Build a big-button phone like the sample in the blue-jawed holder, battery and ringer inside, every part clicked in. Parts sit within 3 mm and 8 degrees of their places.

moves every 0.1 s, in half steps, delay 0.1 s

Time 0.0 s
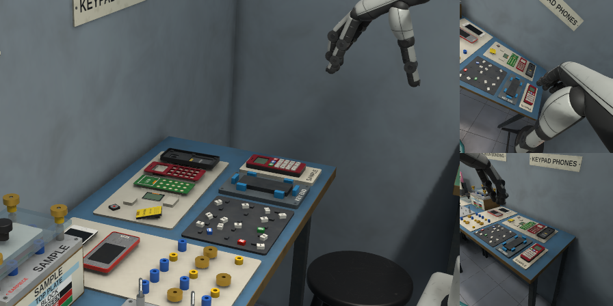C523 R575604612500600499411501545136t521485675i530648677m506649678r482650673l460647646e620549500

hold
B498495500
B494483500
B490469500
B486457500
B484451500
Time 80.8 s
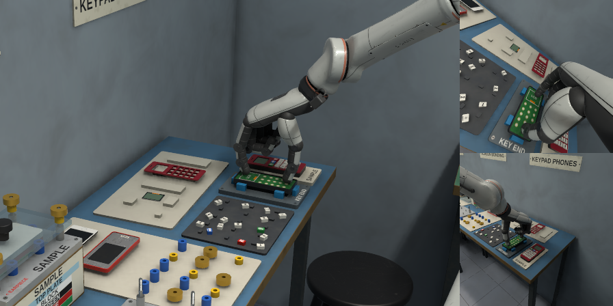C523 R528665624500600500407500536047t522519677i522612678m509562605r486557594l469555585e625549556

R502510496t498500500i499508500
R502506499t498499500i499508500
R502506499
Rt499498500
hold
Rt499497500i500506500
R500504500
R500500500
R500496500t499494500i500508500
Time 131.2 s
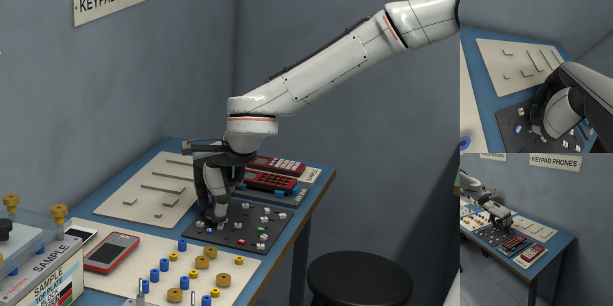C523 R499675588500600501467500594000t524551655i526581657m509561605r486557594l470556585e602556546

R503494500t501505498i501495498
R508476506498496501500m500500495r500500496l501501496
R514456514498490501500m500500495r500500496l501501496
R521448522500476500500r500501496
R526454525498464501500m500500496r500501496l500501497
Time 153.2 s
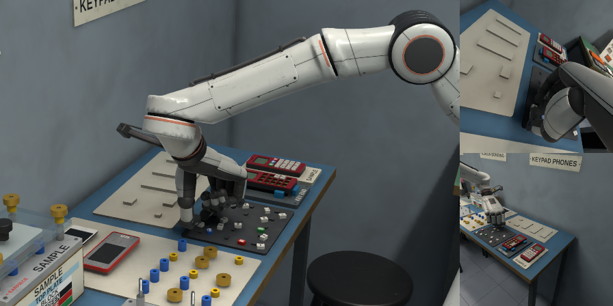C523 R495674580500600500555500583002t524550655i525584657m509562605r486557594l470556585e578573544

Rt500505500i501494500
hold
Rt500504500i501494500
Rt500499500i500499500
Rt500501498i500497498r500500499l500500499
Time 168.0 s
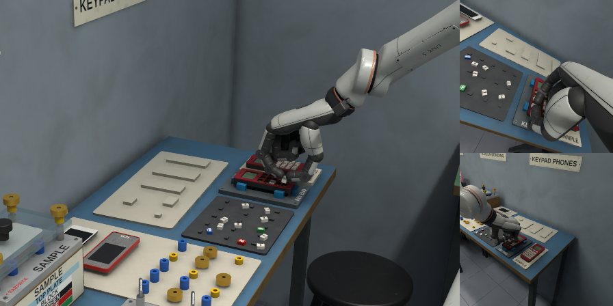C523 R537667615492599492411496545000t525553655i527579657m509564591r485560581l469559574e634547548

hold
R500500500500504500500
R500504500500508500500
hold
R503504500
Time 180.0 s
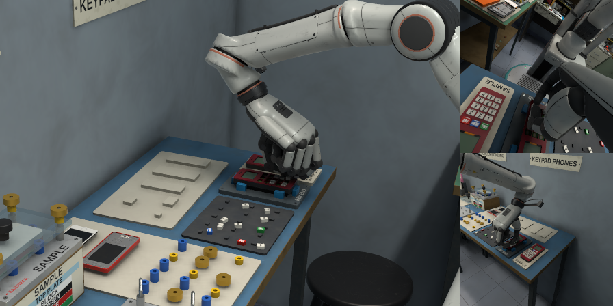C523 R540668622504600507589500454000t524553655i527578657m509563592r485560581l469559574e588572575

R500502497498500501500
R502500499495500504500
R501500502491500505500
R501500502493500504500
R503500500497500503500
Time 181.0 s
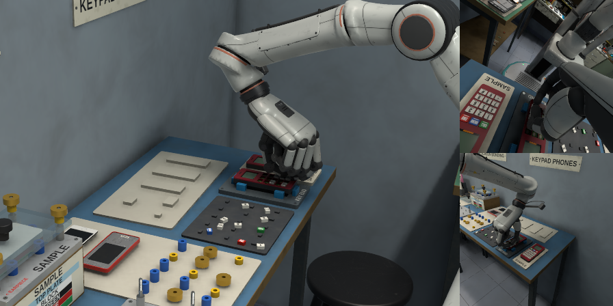C523 R540668622501600502589500454000t525553655i526578657m509563592r485560581l469559574e589572576

Rt500498500
Rt500497500i500503500
Rt500496500i500503500
Rt500495501i500504500
Rt500495501
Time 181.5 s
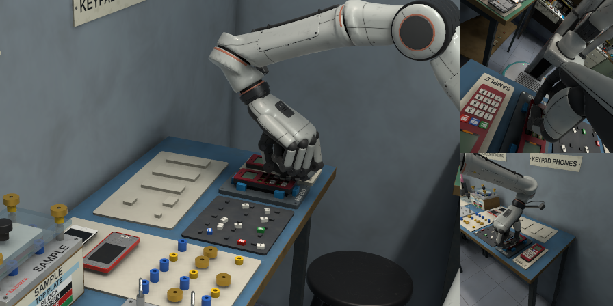C523 R540668622501600502589500454000t524551654i526581657m509563592r485560581l469559574e589572576

hold
Rt500496501
hold
R500498500
R500496500r501500500l499500500
R500492500497500500500
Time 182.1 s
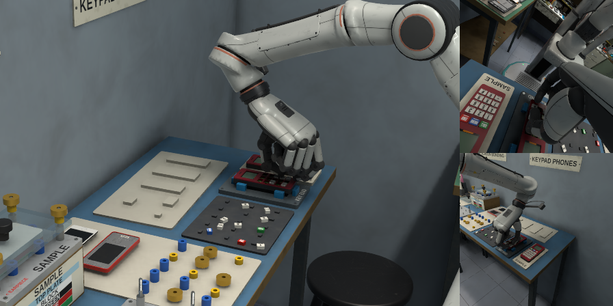C523 R540668622501600502589500454005t524546655i526584657m509563592r485560581l469559574e589572576

R496490501496500501500t500502500i499501500m500499503r501499502l500499502
R486494502t500504499i499501499m500499508r499498506l501500504
R480500501498500501500m500500509r499499505l502498506
R487506500m499500509l501499504
R497508500t500501500m499500503r500500503
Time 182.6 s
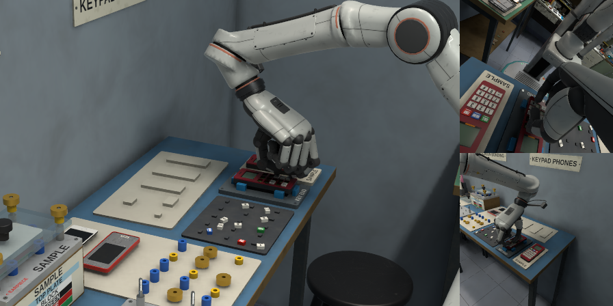C523 R536667622500600500589500454003t524548655i525585657m509562599r486558586l469558578e587575577

R503510500i500499500m500500503l500500502
R503508500m500500502r500500503l500500502
R501508502r500500503l500500502
R501506502r500500503l501500502
R503498500i500499502
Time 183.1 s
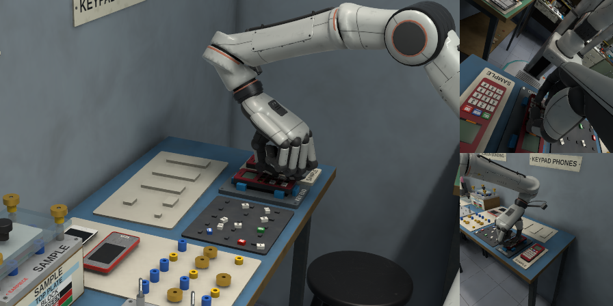C523 R536668622500600500589500454002t525549654i526584655m509561604r486558590l469557582e586575577

R503490500r500499502l501499501
R502490499
Rl500499501
R502496499i500500499m500500501
hold
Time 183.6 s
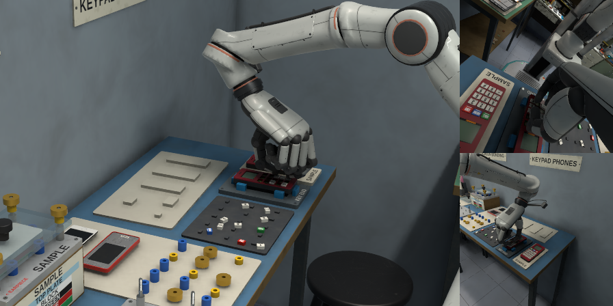C523 R536667622500600500589500454002t525549655i526584658m509561604r486557593l470556584e587575577

R500496497
R491490486500494500500
R477484470500488500500
R458484444500482500500
R441486424500476500500
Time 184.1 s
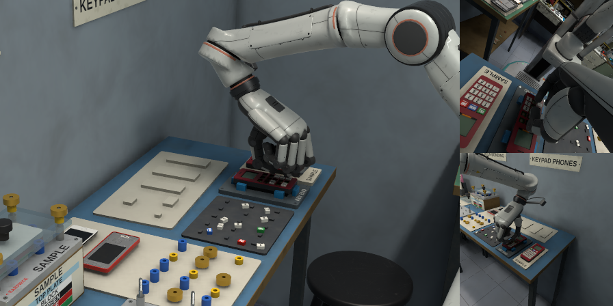C523 R533665619500600500591500458002t525549655i526584657m509561605r486557593l469555584e586574575

R434490412500474500500
R434494412501474502500
R432498411501474502500
R431502412500474500500
R432508413498474501500
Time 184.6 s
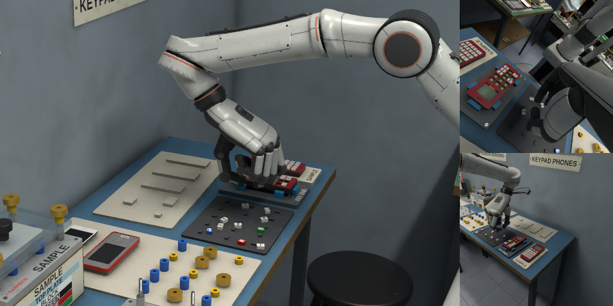C523 R513663594501600500599500483002t525549655i526584657m509561605r486557593l469556584e574579561

R436512418498476501500
R446520430498480501500
R458530447500486503500
R474530467500492503500
R486524480
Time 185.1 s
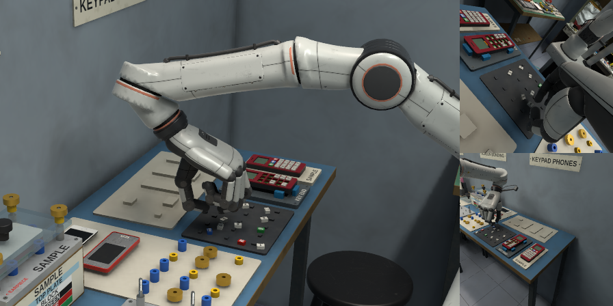C523 R499668575501600501600499501002t525549655i526584657m509561605r486557593l469556584e566588553

R494514492
hold
hold
hold
hold
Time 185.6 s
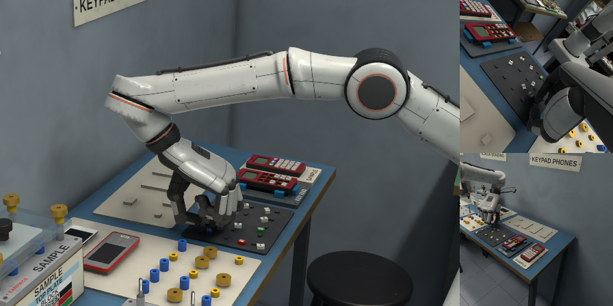C523 R497672573500600501600500503002t525549655i526584657m509561605r486557593l469556584e564591552

hold
R504498502
R505496503
hold
hold
hold
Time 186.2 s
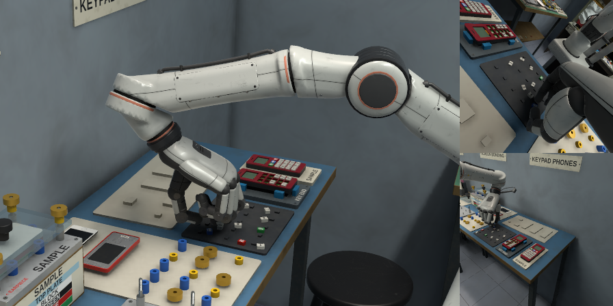C523 R497672573500600500600500502002t525549655i526584657m509561605r486557593l469556584e565590552

R507502499500498500500
R510506497
R512508495500498500500
R510508497
R507506499
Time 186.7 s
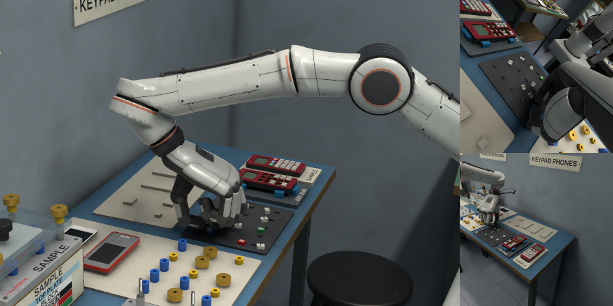C523 R499674572500600500600500504002t525549655i526584657m509561605r486557593l469556584e566589551

Rt500503500i500497500
R503500500t500505500i500495500
Ri500495500
Rt500504500i501495500
Rt500503500i501495500
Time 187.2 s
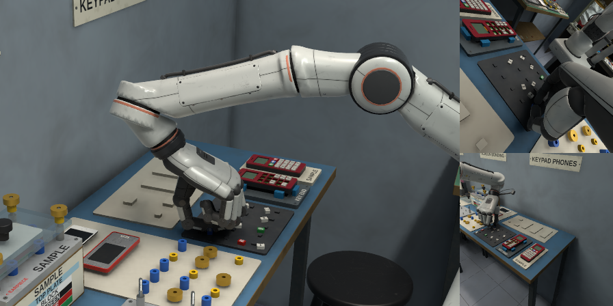C523 R499674572500600500600500504000t525554655i526580657m509561605r486557593l469556584e566588551

Rt500499499i500499499
Rt500502498i500497498m500501499r500500498l501500499
Ri500497497m500500495r500500496l501501496
R504494502t501504498i501496498r500500496
R508474509500494500500m500500495r500500496l501501496
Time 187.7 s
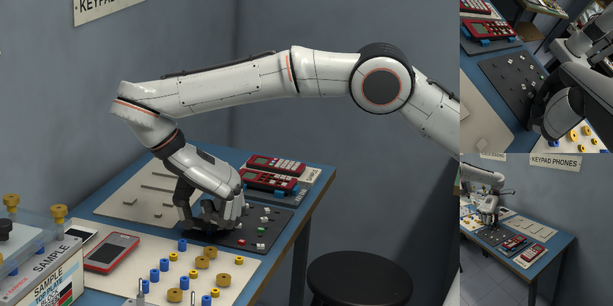C523 R499674572500600500600500504000t524553654i526579657m509562602r486557591l470556582e566588551

R511456517500486500500m500500496r500500496l501501497
R516450525501474502500m500500496r500501496l500501497
R519458531503462500500m500500496r500501496l500501497
R521474534503450500500m500500496r500501496l500501497
R523488536503444500500
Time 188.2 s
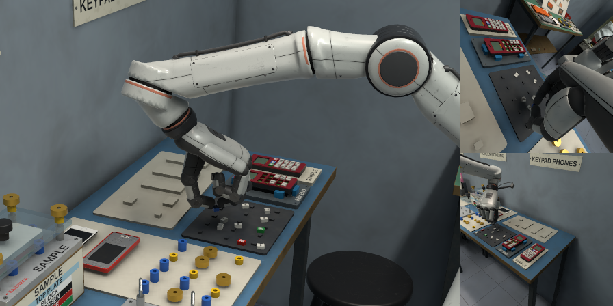C523 R502664578500600501596500528000t525553654i527579657m509562595r486558585l470558577e571580550

R521492537504444502500m500501497r499502498l500501498
R521492537506444500500
R523494536506444500500
R523494536504444502500
R522492539504442502500
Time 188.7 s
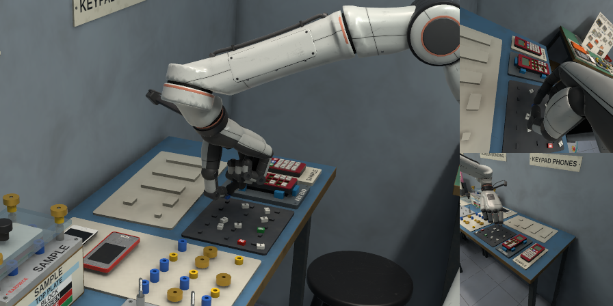C523 R508663590498600502564500577000t525553654i527579657m509563592r485559582l469559574e589563547

R522492539504442502500
R523494536504442502500
R524496537505444503500
R522496539505444503500
R522498539503444503500
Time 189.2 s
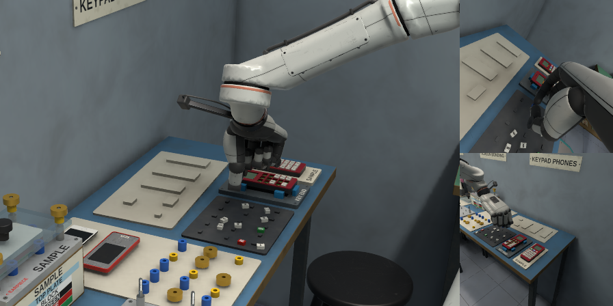C523 R513662599495600502520499598000t525553654i527579657m509563592r485559582l469559574e604555547

R524500540501444504500
R524502540501444504500
R522502539501444504500
R522502539502444506500
R521500534501452504500
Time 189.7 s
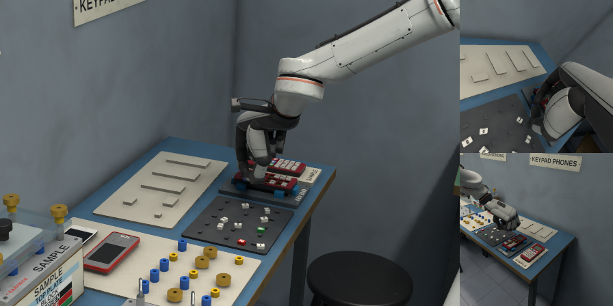C523 R518663609493600499466499594000t525553654i527579657m509563592r485559582l469559574e621549548

R518500527501462504500
R513500525501466504500
R512500521500470503500
R510498518500478503500
R507500515500482503500
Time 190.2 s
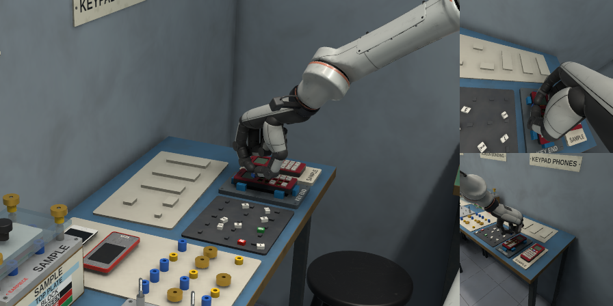C523 R522664616492600496435498576000t525553654i527579657m509563592r485559582l469559574e628548549

R509500514500482503500
R510500515501482502500
R509500514501482502500
R509502514498482501500
R509504514498480501500
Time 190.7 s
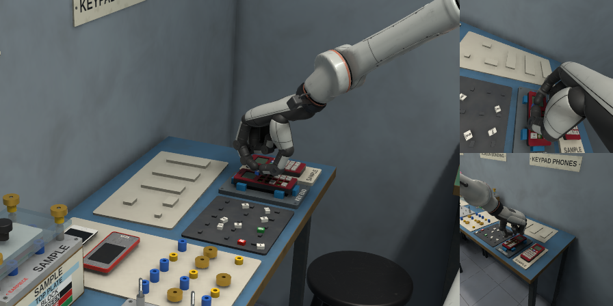C523 R524664620491599495424497565000t525553654i527579657m509563591r485559582l469559574e628548551

R507504515501480502500
R506502513501480502500
R508504512500480503500
R509510514498480501500
R506510510500484500500
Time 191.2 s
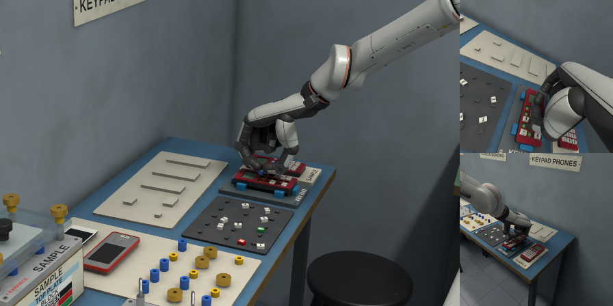C523 R526666624492599493412496547000t525553654i527579657m509563592r485559582l469559574e625549556

hold
R502500499
hold
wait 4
R500500497
hold
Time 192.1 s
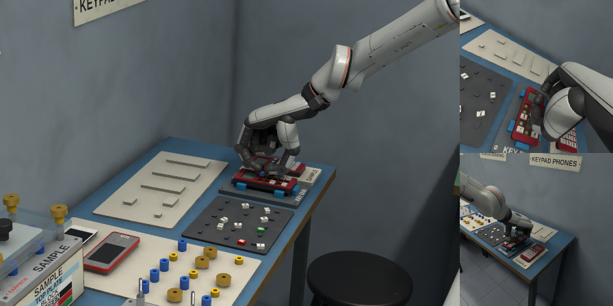C523 R526667624492599493411496545000t525553654i527579657m509563591r485559582l469559574e625550557

hold
hold
R503500500500502500500
R503504500500504500500
hold
R500504500
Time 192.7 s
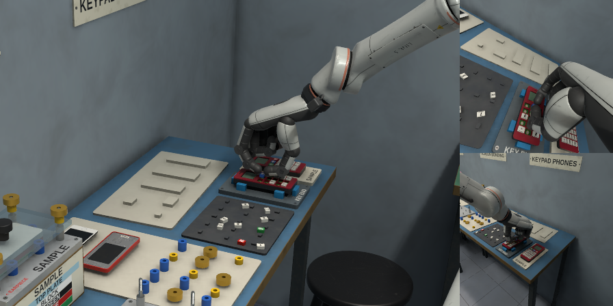C523 R526668624492599493411496546000t525553654i527579657m509563592r485559582l469559574e625550557

R503502500
hold
R502500499507502496500
R500502497513502494500
R500500497510500497500
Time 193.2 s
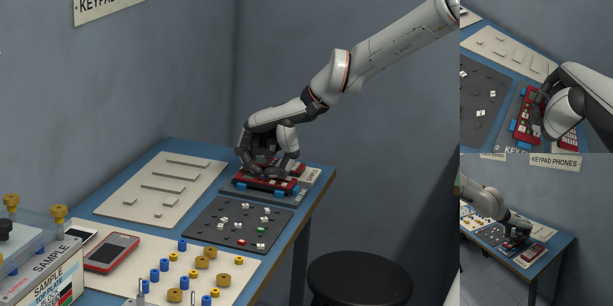C523 R526669624494600496412496547000t525553654i527579657m509563591r485559582l469559574e624550557

hold
hold
Rt501503499i500498499r500501499
Rt500501500i500499500r500500499
Rt500499500i500501500r500499500
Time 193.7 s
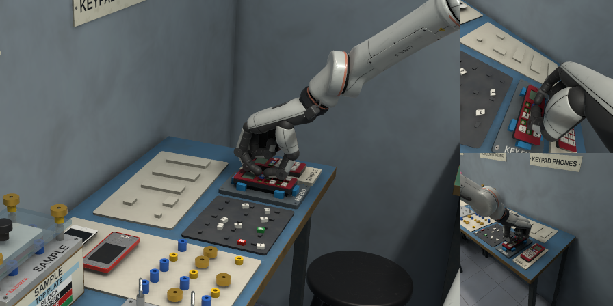C523 R526669624494600499412495546000t525553654i526579657m509563591r486560582l469559574e625549556

Rt500498500i500502500r500500501
Rt500497500i500503500
Rt500497500i499505500m500499506r500499503l501498503
Rm500500509r500499503l500499504
Rm500500509r500496505l501497507
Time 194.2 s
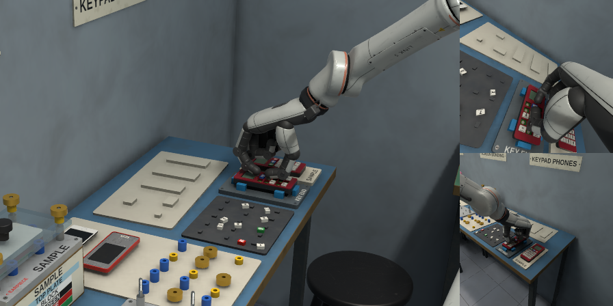C523 R526669624494600499412495546001t525550655i526583657m509562595r486559584l469558576e625549556

Rm500500503r500497505
R502496499m500500503r500498504l501499505
R502494499m500500503r500500503
R503492497500500494500r500500502l500500503
R506490498501500489500m499500503r500501502
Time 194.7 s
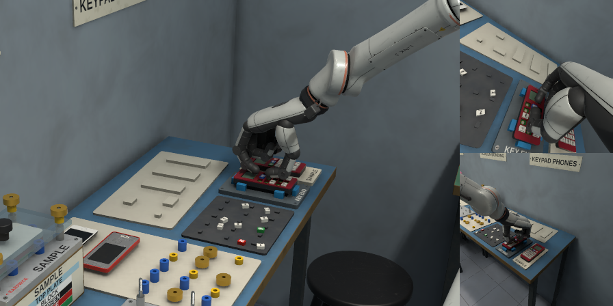C523 R526668624496600499411497546002t525549655i525585657m509562603r486556591l470556584e625549555

R516492500r500501502
R523498499m500500502r500501502
R517506499502500499500
R507510499r500501501
R502510499
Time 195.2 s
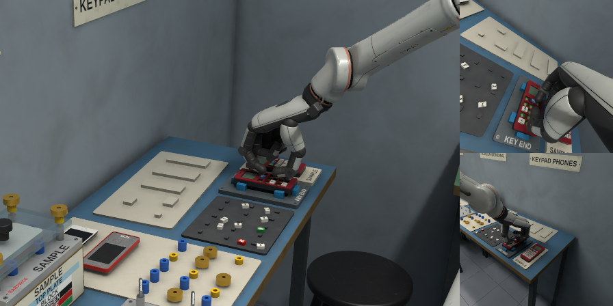C523 R530668624500600500411500547002t525549655i526585657m509562605r486557593l469556585e626549554

R502510499
hold
hold
R503498497
R503490497i499500502
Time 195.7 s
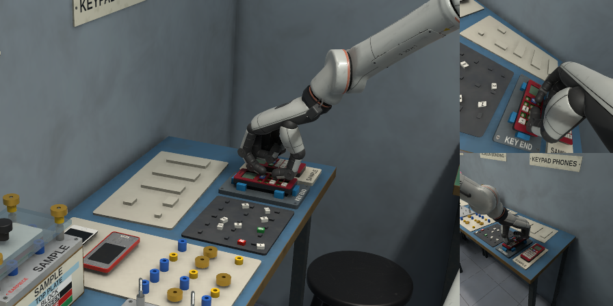C523 R530668624500600500411500547002t525549655i526584656m509562606r486557594l469556585e626549554

R502490499
hold
Ri500500499
R503498500
R502496499t500498500i500502499
R501488489500494500500
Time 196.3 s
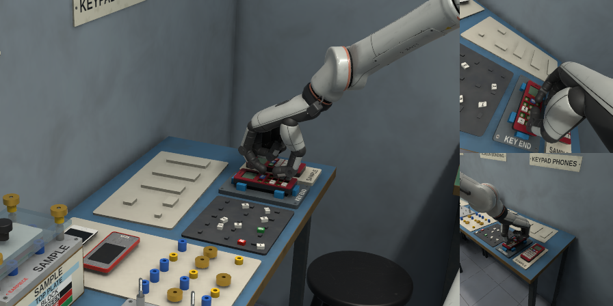C523 R530667624500600500411500547002t525549655i525585657m509562606r486557594l469556585e627549554

R499482474500484500500
R497482450500470500500
R495488426500458500500
R493494411498452501500
R492498410497450500500
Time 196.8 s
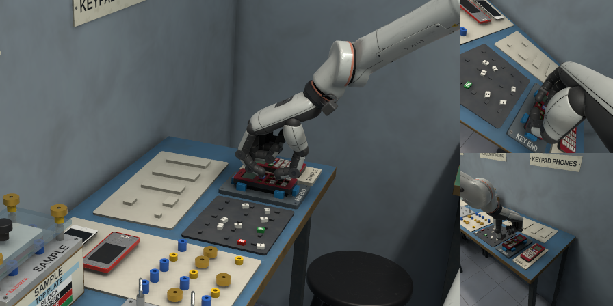C523 R529664611500600501402500522005t525547655i525586656m509562606r486557594l469556585e630548550

R493506411497450500500
R493514414497454500500
R496524433497470500500
R497530450497482500500
R498528467
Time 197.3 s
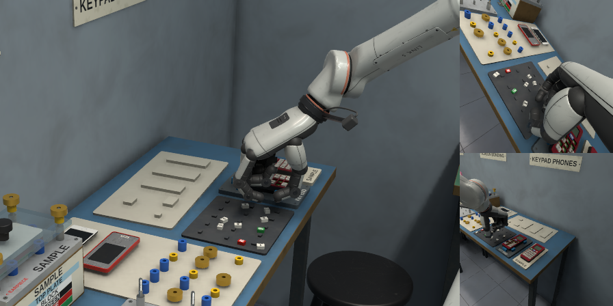C523 R527668590501600501401501484005t525547655i525586656m509562606r486557594l469556585e630548549

R500522479
R502512490498498501500
hold
R500498500
hold
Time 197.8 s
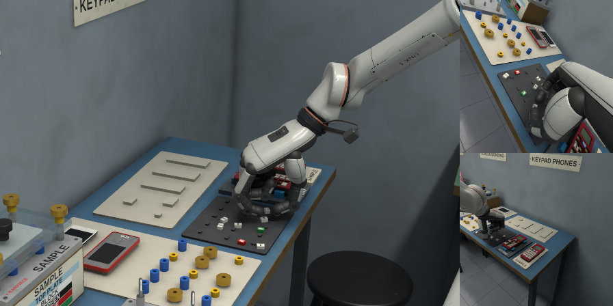C523 R527672586500600500402500481005t525547655i525586656m509562606r486557594l469556585e628548549

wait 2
R497502503
R494508505
R494510505
R497510503
R498508501
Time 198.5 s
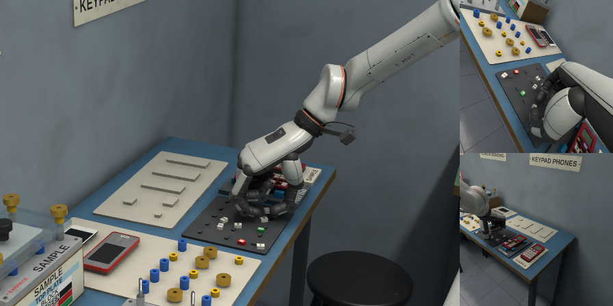C523 R525673587500600500402500482005t525547655i525586656m509562606r486557594l469556585e626548551

R500506500t500504500i500497500
Rt500506500i501495500
hold
Rt500503500i501495500
Rt500498500i499500500
